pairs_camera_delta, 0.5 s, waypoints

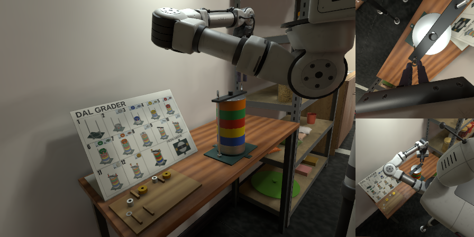R 261 -162 811, 8 95 30, -100 9 -2, 14. Base. Camera 407, -9 -95 -30

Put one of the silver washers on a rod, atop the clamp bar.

position x=-1 y=+8 z=+3 grip=-6 | base forward=+0 left=+0 turn_left=+0.0
